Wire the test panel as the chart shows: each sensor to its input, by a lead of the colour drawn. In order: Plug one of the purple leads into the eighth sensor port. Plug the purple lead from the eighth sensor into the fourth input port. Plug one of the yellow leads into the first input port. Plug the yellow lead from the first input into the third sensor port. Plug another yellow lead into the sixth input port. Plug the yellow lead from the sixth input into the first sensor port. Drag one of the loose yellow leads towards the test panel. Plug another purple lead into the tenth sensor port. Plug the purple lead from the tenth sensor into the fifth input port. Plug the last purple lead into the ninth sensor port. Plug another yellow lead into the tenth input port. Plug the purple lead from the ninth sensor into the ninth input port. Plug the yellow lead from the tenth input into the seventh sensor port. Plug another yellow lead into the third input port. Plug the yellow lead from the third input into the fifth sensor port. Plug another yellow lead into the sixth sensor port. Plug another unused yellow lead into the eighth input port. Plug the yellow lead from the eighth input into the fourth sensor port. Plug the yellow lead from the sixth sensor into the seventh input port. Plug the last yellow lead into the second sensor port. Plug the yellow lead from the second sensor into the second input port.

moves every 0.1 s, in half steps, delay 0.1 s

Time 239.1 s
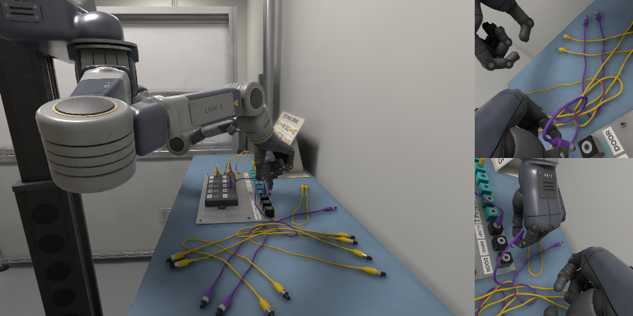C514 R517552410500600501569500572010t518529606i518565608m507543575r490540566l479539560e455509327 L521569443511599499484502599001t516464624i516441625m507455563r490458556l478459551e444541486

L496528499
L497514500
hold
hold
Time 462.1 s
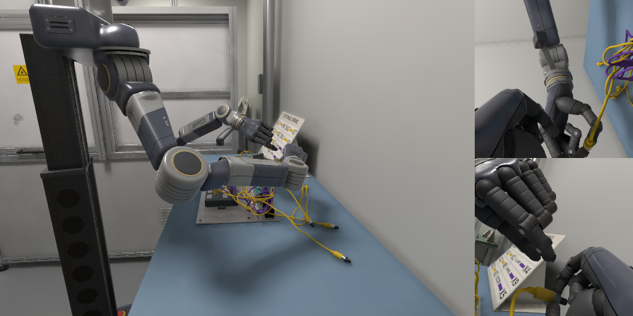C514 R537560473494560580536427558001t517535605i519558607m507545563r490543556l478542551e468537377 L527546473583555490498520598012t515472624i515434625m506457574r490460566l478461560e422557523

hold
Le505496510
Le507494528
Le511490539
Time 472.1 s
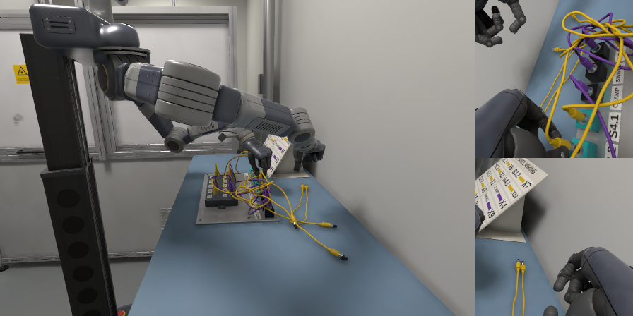C514 R547556452502593537556469576010t518529607i518565608m506543574r490540566l478539559e477497362 L518576487514599506429505570001t517464624i516442625m507455563r490457556l478458551e429550537

hold
hold
hold
hold
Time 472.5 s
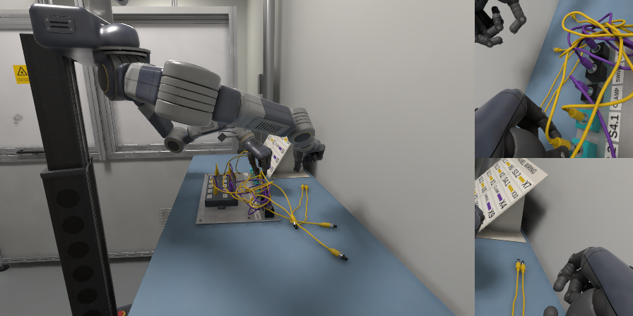C514 R547556452502593537556469576010t518529607i518565608m506543574r490540566l478539559e477497362 L518575487514599506429505570001t518464624i516442625m507455563r490457556l478458551e429550537

Lt501478491
hold
hold
hold
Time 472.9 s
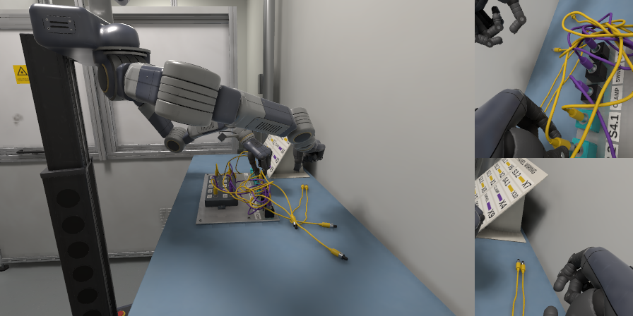C514 R547556452502593537556469576010t518529607i518565608m506543574r490540566l478539559e477497362 L518575487514599506429505570001t517464624i516442625m507455563r490457556l478458551e429550537

hold
hold
hold
hold
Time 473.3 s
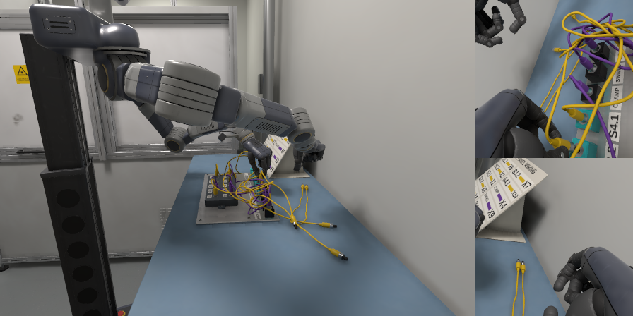C514 R547556452502593537556469576010t518529607i518565608m506543574r490540566l478539559e477497362 L518575487514599506429505570001t517464624i516442625m507455563r490457556l478458551e429550537

Lt500478491
hold
hold
hold
hold
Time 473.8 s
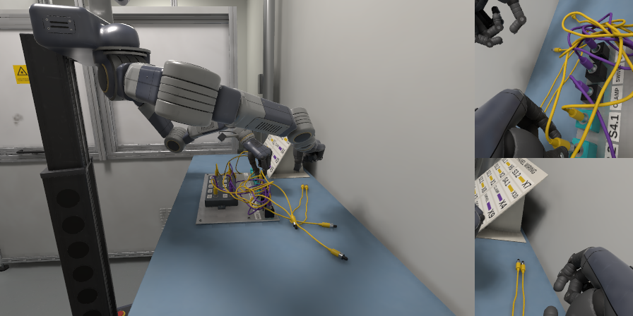C514 R547556452502593537556469576010t518529607i518565608m506543574r490540566l478539559e477497362 L518575487514599506429505570001t516464624i516442625m507455563r490457556l478458551e429550537

hold
hold
hold
hold
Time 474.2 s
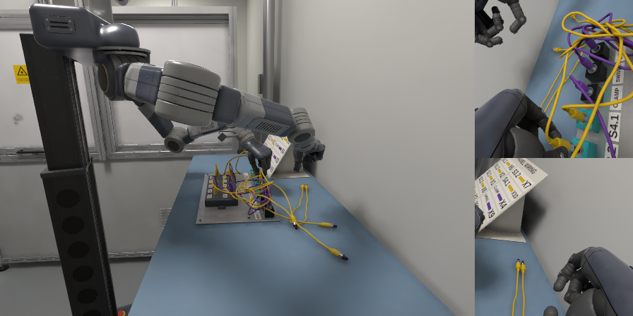C514 R547556452502593537556469576010t518529607i518565608m506543574r490540566l478539559e477497362 L518575487514599506429505570001t516464624i516442625m507455563r490457556l478458551e429550537

hold
hold
hold
hold
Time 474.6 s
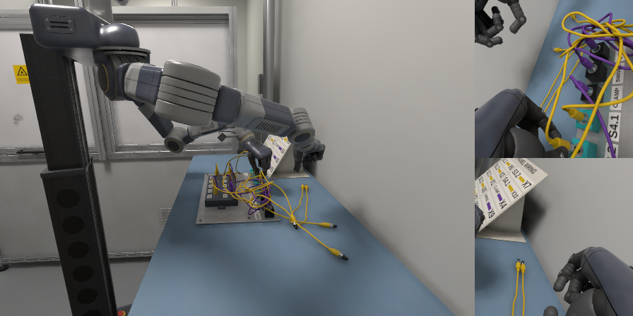C514 R547556452502593537556469576010t518529607i518565608m506543574r490540566l478539559e477497362 L518575487514599506429505570001t516464624i516442625m507455563r490457556l478458551e429550537

hold
L497488500
L497476500
L497458500
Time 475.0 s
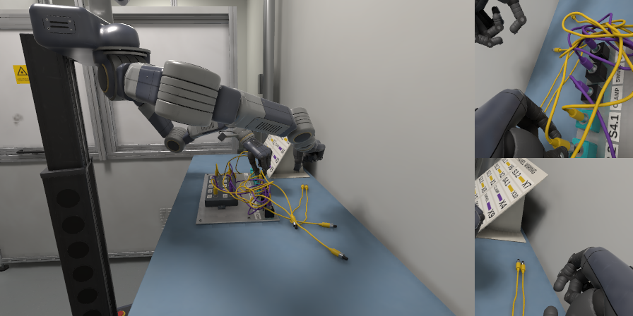C514 R547556452502593537556469576010t518529607i518565608m506543574r490540566l478539559e477497362 L518575487514599506429505570001t516464624i516442625m507455563r490457556l478458551e429550537

L496442499
L493428493e532474512
L488424484t500478491i505525488
L483426471
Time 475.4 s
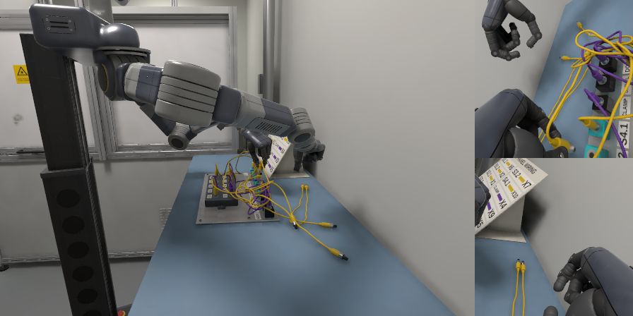C514 R547556452502593537556469576010t518529607i518565608m506543574r490540566l478539559e477497362 L518563486514599506429506570001t516464624i516442625m507455563r490457556l478458551e433546539

L479432457
L478442446
L478452440
L476458436
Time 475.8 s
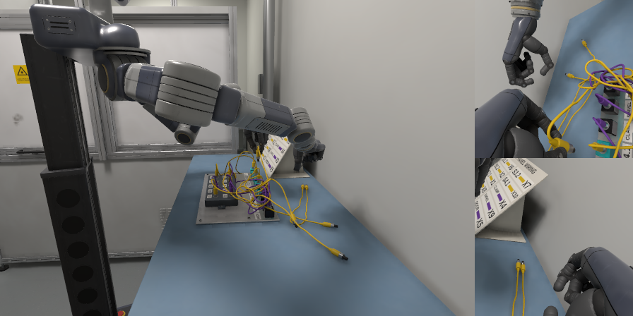C514 R547556452502593537556469576010t518529607i518565608m506543574r490540566l478539559e477497362 L514548477514599507429505570001t515464624i516442625m507455563r490457556l478458551e441541537

L475462432
L473468428
L470474425
L467478428
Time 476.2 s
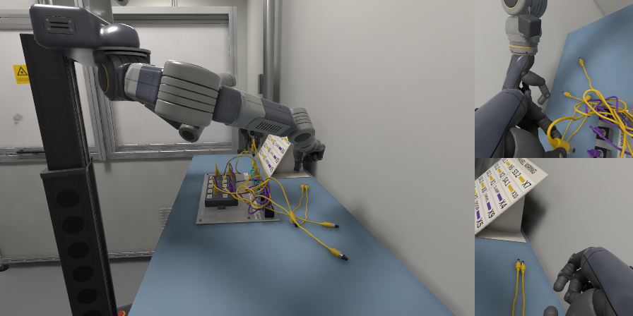C514 R547556452502593537556469576010t518529607i518565608m506543574r490540566l478539559e477497362 L509540462514599507429505570001t514464624i516442625m507455563r490457556l478458551e448536529

L463484430
L454490435
L443496444
L433502464e496506483
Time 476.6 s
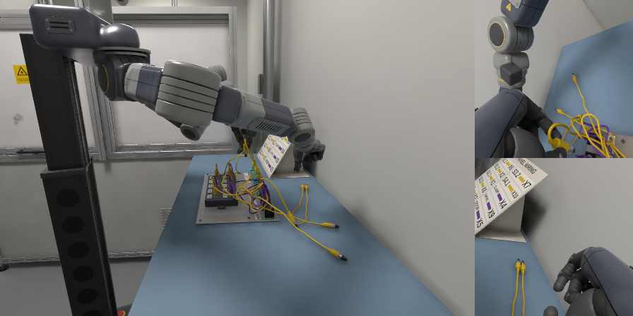C514 R547556451502593537556469576010t518529607i518565608m506543574r490540566l478539559e477497362 L501537446514599507429505570001t514464624i516442625m507455563r490457556l478458551e451533520

L423508488
L423514515
L430518537
L447520554t504476490i505524489
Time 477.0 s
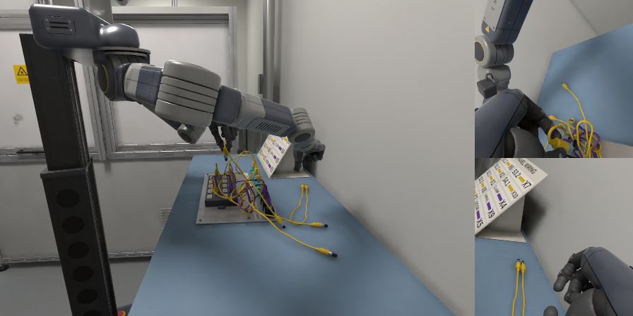C514 R547556451502593537556469576010t518529607i518565608m506543574r490540566l478539559e477497362 L486539443514599506429506570001t514464624i516442625m507455563r490457556l478458551e448537519

L464520565
L478516561
L486512552
L491510537
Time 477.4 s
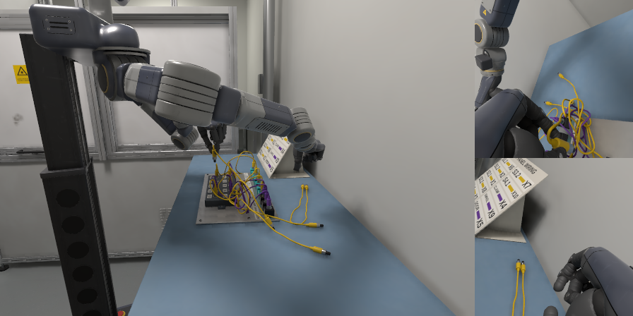C514 R547556452502593537556469576010t518529607i518565608m506543574r490540566l478539559e477497362 L478543455514599506429506570000t514464624i516442625m507455563r490457556l478458551e439545527

L494506524
L495502512
L496500504
hold
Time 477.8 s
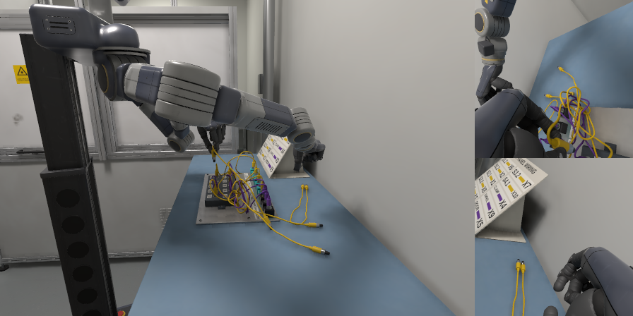C514 R547556452502593537556469576010t518529607i518565608m506543574r490540566l478539559e477497362 L477545461514599506429506570000t514464624i516442625m507455563r490457556l478458551e434548530

hold
hold
hold
hold
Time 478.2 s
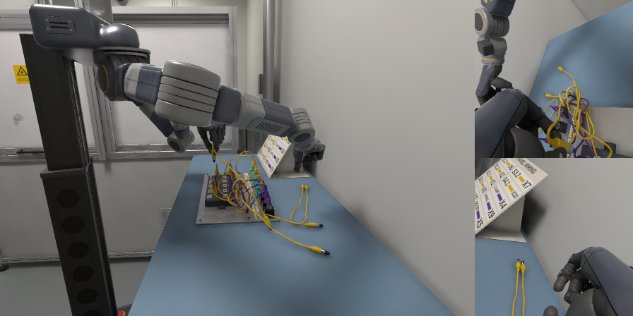C514 R547556452502593537556469576010t518529607i518565608m506543574r490540566l478539559e477497362 L477545461514599506429505570000t514464624i516442625m507455563r490457556l478458551e434548530

hold
L502502510
L510506522
L519514536
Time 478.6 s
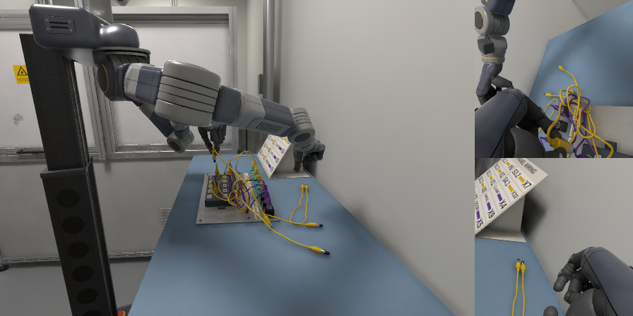C514 R547556451502593537556469576010t518529607i518565608m506543574r490540566l478539559e477497362 L478545462514599507429505570000t514464624i516442625m507455563r490457556l478458551e434548531

L531518546
L543520554e479504530
L552520556
L560518550
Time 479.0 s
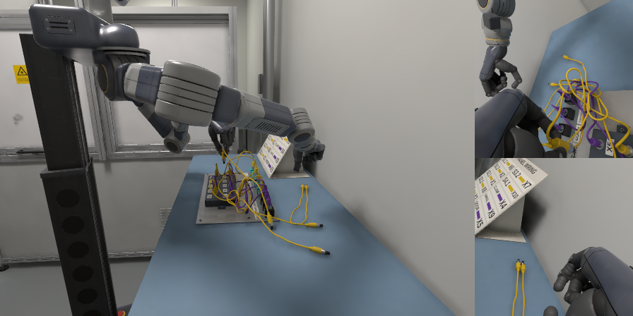C514 R547556452502593537556469576010t518529607i518565608m506543574r490540566l478539559e477497362 L486550473514599506429505570000t514464624i516442625m507455563r490457556l478458551e429550536

L565516544
L566516540
L567520536
L569526531
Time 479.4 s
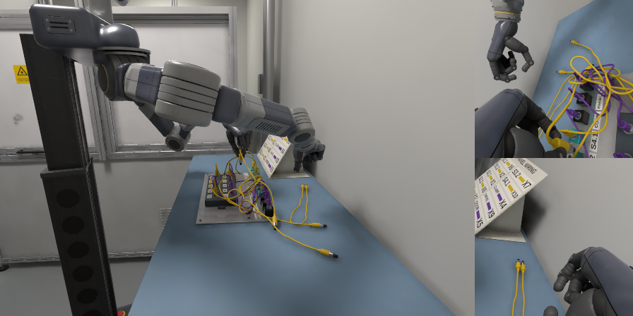C514 R547556452502593537556469576010t518529607i518565608m506543574r490540566l478539559e477497362 L501554482513599506429505570000t514464624i516442625m507455563r490457556l478458551e429549540

L565534526
L558542519
L545548513
L526550507
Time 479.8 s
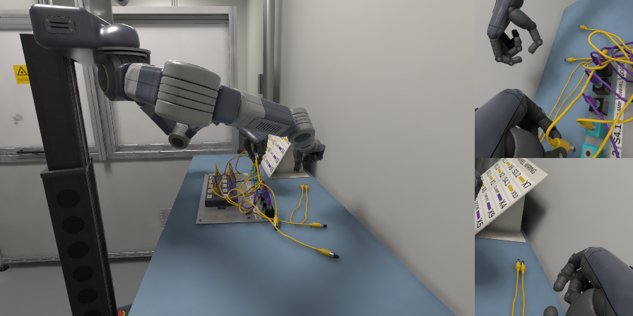C514 R547556452502593537556469576010t518529607i518565608m506543574r490540566l478539559e477497362 L515562487513599506429505570000t514464624i516442625m507455563r490457556l478458551e432546540

L510548501
L500542500
L497534500
L497524500
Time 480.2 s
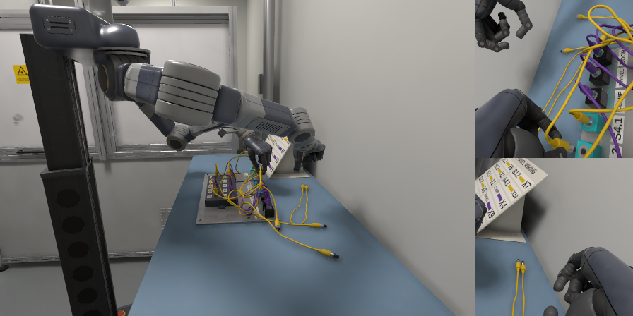C514 R547556452502593537556469576010t518529607i518565608m506543574r490540566l478539559e477497362 L518573487514599506429505570000t514464624i516442625m507455563r490457556l478458551e430548539

L497514500
L496506502
hold
hold
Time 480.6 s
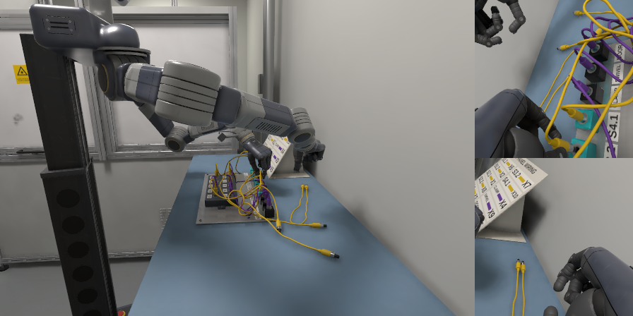C514 R547556452502593537556469576010t518529607i518565608m506543574r490540566l478539559e477497362 L518576487514599506429505570000t514464624i516442625m507455563r490457556l478458551e429549539

hold
L496500502497500500500
L496502502494500500500
L497504503494500500500
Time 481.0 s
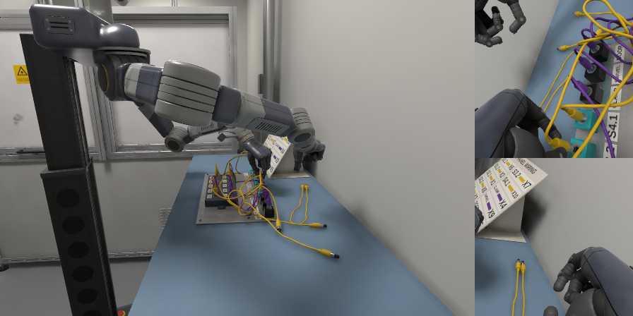C514 R547556452502593537556469576010t518529607i518565608m506543574r490540566l478539559e477497362 L518576487514599505429506570000t514464624i516442625m507455563r490457556l478458551e428550539

L497504503
L497506500
L497508500
L497506500
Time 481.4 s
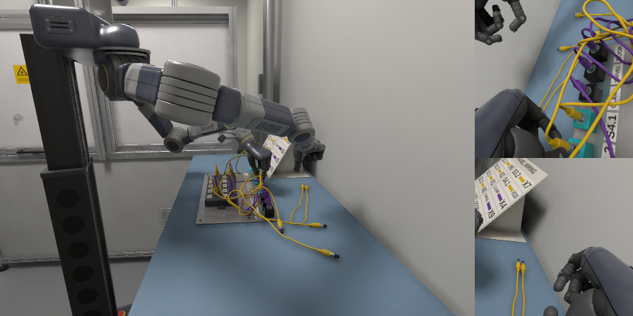C514 R547556452502593537556469576010t518529607i518565608m506543574r490540566l478539559e477497362 L518577487514599503429507570000t514464624i516442625m507455563r490457556l478458551e428550538

hold
hold
hold
L496506502
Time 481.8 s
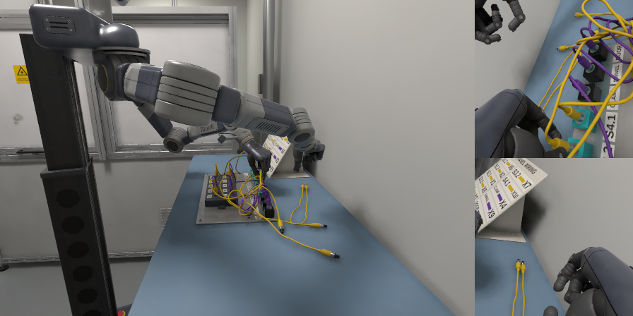C514 R547556452502593537556469576010t518529607i518565608m506543574r490540566l478539559e477497362 L518578487514599503429508570000t514464624i516442625m507455563r490457556l478458551e427550538

L496510502
L496512502
L496516502
L497518503
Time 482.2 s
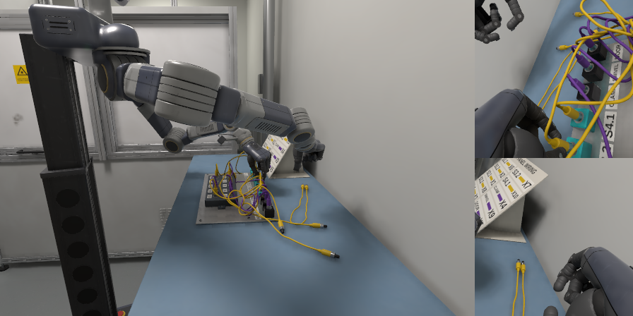C514 R547556452502593537556469576010t518529607i518565608m506543574r490540566l478539559e477497362 L518578487514599503429508570000t514464624i516442625m507455563r490457556l478458551e427551538

L497522503
L496522502
L494524500
hold
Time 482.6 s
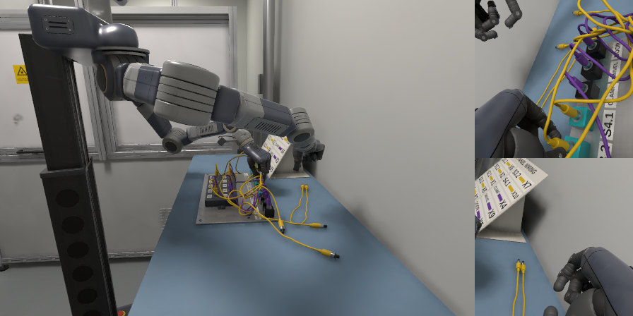C514 R547556451502593537556469576010t518529607i518565608m506543574r490540566l478539559e477497362 L518580488514599503429508570000t514464623i516442625m507455563r490457556l478458551e426551538

hold
L496516502
hold
hold
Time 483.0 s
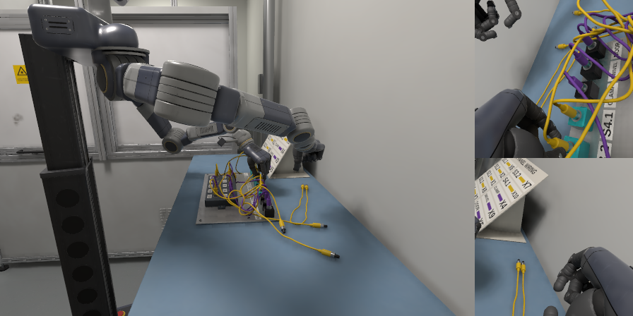C514 R547556452502593537556469576010t518529607i518565608m506543574r490540566l478539559e477497362 L518580488515599503429508570000t514464623i516442625m507455563r490457556l478458551e426551538

hold
hold
hold
hold
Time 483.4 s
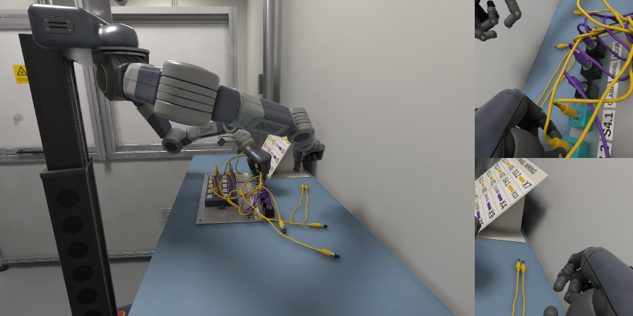C514 R547556452502593537556469576010t518529607i518565608m506543574r490540566l478539559e477497362 L518580488515599503429508570000t514464623i516442625m507455563r490457556l478458551e426551538

hold
hold
hold
hold
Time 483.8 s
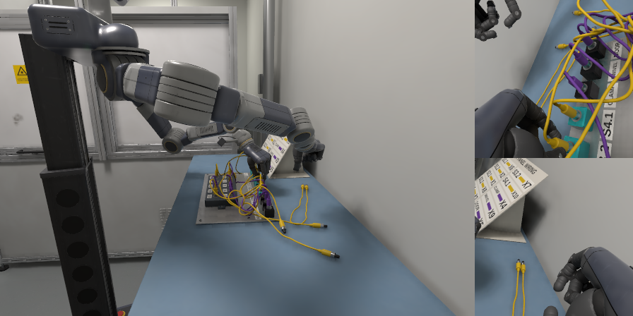C514 R547556452502593537556469576010t518529607i518565608m506543574r490540566l478539559e477497362 L518580488515599503429508570000t514464623i516442625m507455563r490457556l478458551e426551538

hold
hold
hold
hold
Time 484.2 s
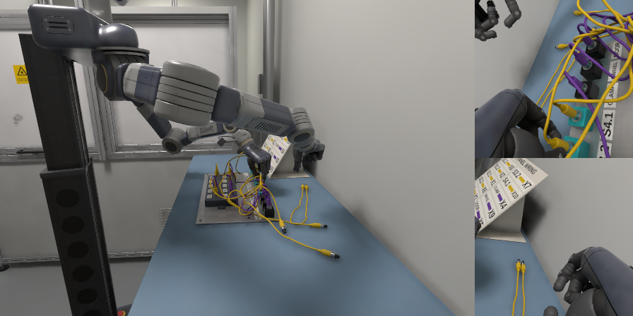C514 R547556452502593537556469576010t518529607i518565608m506543574r490540566l478539559e477497362 L518580488515599503429508570000t514464623i516442625m507455563r490457556l478458551e426551538

hold
hold
hold
hold
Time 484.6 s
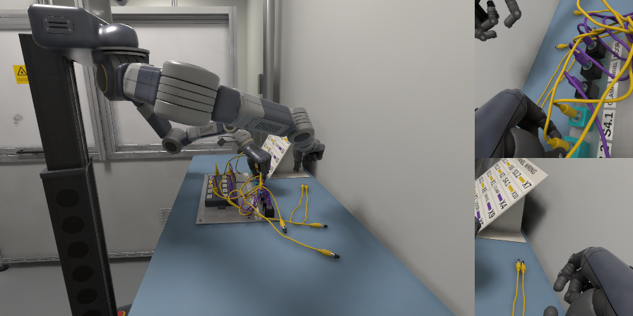C514 R547556452502593537556469576010t518529607i518565608m506543574r490540566l478539559e477497362 L518580488515599503429508570000t514464623i516442625m507455563r490457556l478458551e426551538

hold
hold
hold
hold
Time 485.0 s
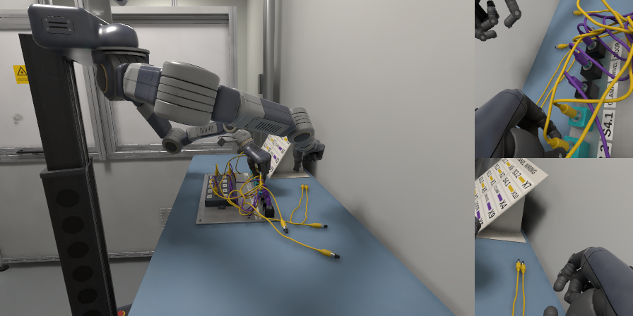C514 R547556452502593537556469576010t518529607i518565608m506543574r490540566l478539559e477497362 L518580488515599503429508570000t514464623i516442625m507455563r490457556l478458551e426551538

hold
hold
hold
hold
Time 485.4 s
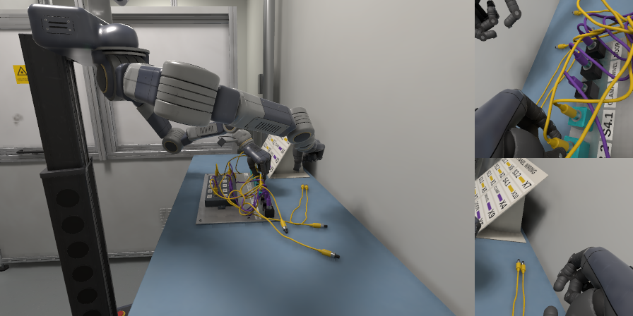C514 R547556452502593537556469576010t518529607i518565608m506543574r490540566l478539559e477497362 L518580488515599503429508570000t514464623i516442625m507455563r490457556l478458551e426551538

hold
hold
hold
hold
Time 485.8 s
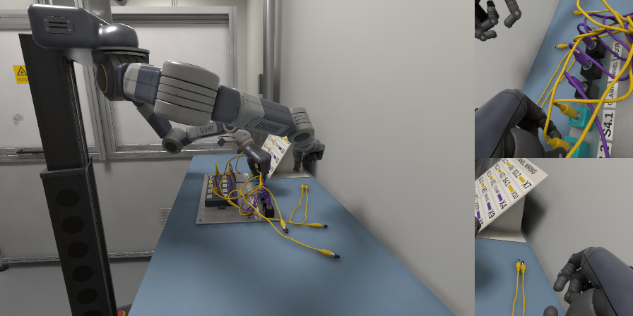C514 R547556452502593537556469576010t518529607i518565608m506543574r490540566l478539559e477497362 L518580488515599503429508570000t514464623i516442625m507455563r490457556l478458551e426551538

hold
hold
hold
hold
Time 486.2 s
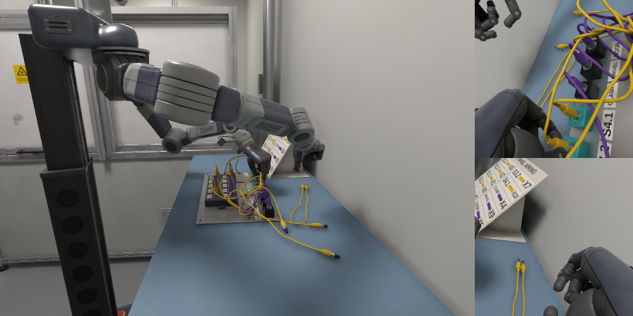C514 R547556452502593537556469576010t518529607i518565608m506543574r490540566l478539559e477497362 L518580488515599503429508570000t514464623i516442625m507455563r490457556l478458551e426551538

hold
hold
hold
hold
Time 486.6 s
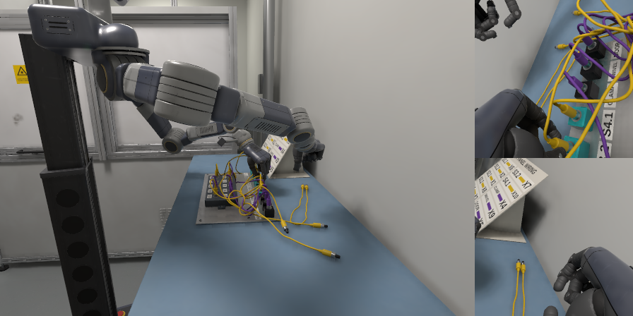C514 R547556452502593537556469576010t518529607i518565608m506543574r490540566l478539559e477497362 L518580488515599503429508570000t514464623i516442625m507455563r490457556l478458551e426551538

hold
R499496501 L496510502e500496506
R499490501 L496504502t504477491
R499488501 Lt503484494i503518493m500500502r500501502l500501501
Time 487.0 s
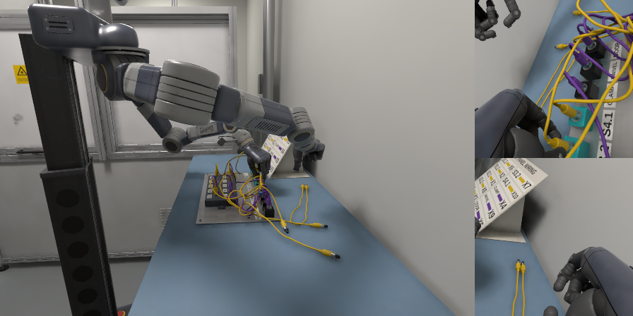C514 R547555452502593537556469576010t518529607i518565608m506543574r490540566l478539559e477497362 L518580488514599503429508570000t514464623i516442625m507455563r490457556l478458551e426551538

R497488500 L496504502t502497499i501505498m500500504r500502507l501503503
R496490502 L496494502t501505501i499495500m500501509r500502506l501501505
L496480502t501507501i499494500l501501504
L497456500t501507501i499495500r500500502
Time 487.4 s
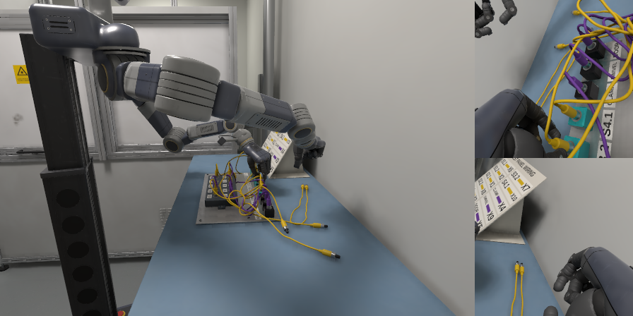C514 R547553452502593537556469576010t518529607i518565608m506543574r490540566l478539559e477495362 L518579488513599503429507570004t515467624i515438625m507457570r490459562l479460555e427551539

L496436504t501504500i500498500m500500502r500500502l500500502
L487418515t500501500m499500502r500500502l500500502
L475406531499498501500t500499500r500500502
L458410556498494506500m500500501r500500502l500500502
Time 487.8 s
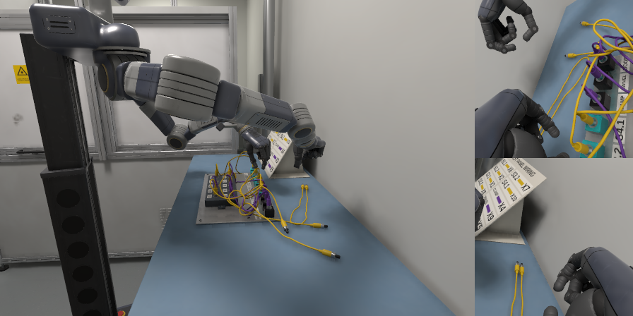C514 R547553452502593537556469576010t518529607i518565608m506543574r490540566l478539559e477495362 L516564490514599503429508570011t515472624i515435625m506457574r490459564l478460558e430548541

L441422579498490509500
L431438594499486510500
L427450598498486511500l501501501e468500539
L423462600496488510500e463502539
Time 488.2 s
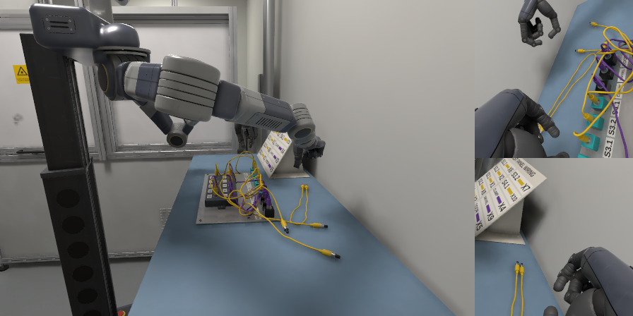C514 R547553452502593537556469576010t518529607i518565608m506543574r490540566l478539559e477495362 L503548507508600503423505564010t515471624i515435625m507457574r490459566l478460559e427546547

L423470602496488510500e458504532
L428478596496490510500e459504525
L433484588498492509500e462502522
L444490573e463500524
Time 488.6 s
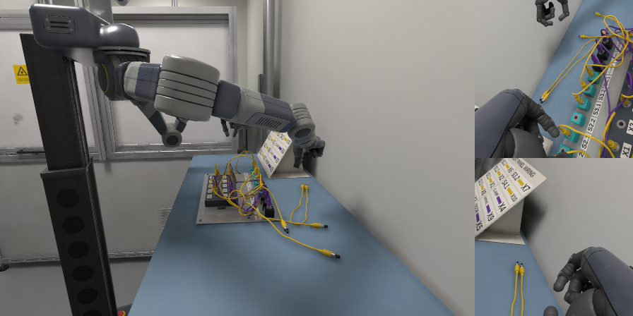C514 R547553452502593537556469576010t518529607i518565608m506543574r490540566l478539559e477495362 L487542528502600500418502557010t515471624i515435625m507457574r490460566l479461560e418548554

L454494558500498503500e464494529
L469498542500498503500e469492529
L480498525e480492520
L489500512e491496510
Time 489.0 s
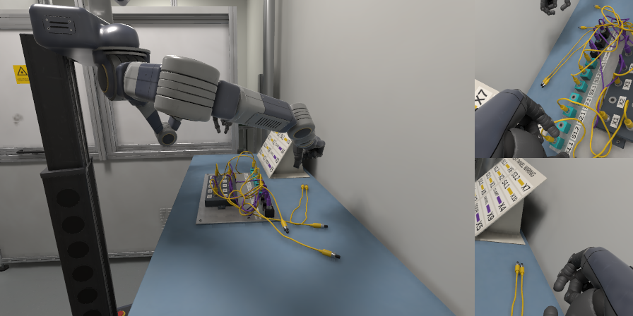C514 R547553452502593537556469576010t518529607i518565608m506543574r490540566l478539559e477495362 L479541539500600500417500555010t515471624i515435625m507457574r490460566l479461560e410547560

hold
hold
hold
hold
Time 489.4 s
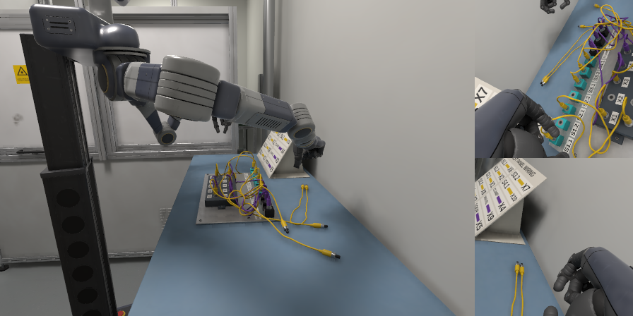C514 R547553452502593537556469576010t518529607i518565608m506543574r490540566l478539559e477495362 L478541540500600500417500555010t515471624i515435625m507457574r490460566l479461560e408547561

R497498503
R501494508504500498500
R503486518510502495500e500514503
R505478528516504490500e502516504
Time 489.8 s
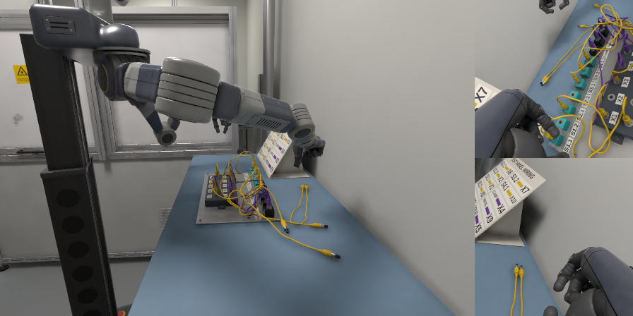C514 R548553453503592539556466576010t518529607i518565608m506543574r490540566l478539559e477496362 L478541540500600500417500555010t515471624i515435625m507457574r490460566l479461560e408547561

R507472538522506487500e502520504
R511466542525508487500e502530507
R515458543529512485500e501538508 L497498500
R518456540530518487500e498542509
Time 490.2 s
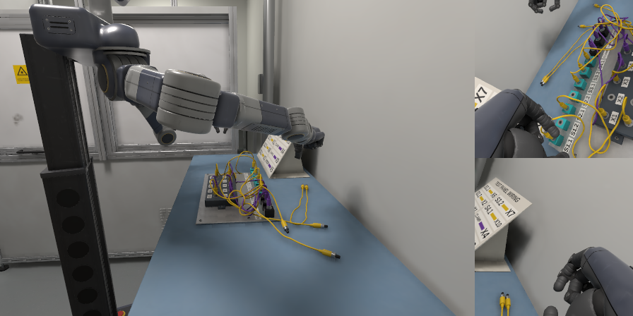C514 R550547461512585551556452567010t518529607i518565608m506543574r490540566l478539559e477500363 L478541540500600500417500555010t515471624i515435625m507457574r490460566l479461560e408547561

R523458531530524487500e495550512
R525462523528528490500e494552513
R526472513525532496500e491558516
R526486504521538503500e488562519
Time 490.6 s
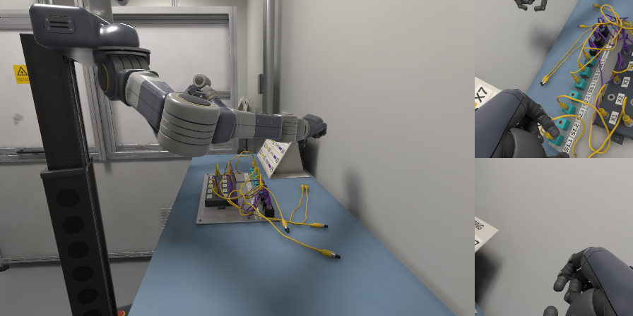C514 R557536469531569565562433541010t518530607i518565608m506543574r490540566l478539559e476510365 L478541540500600500417500555010t515471624i515435625m507457574r490460566l479461560e408547561

R519508493513540512500e486564522
R509532484504538520500e480566522
R496554475495534527500e474566523
R490558457482528529500e471554517
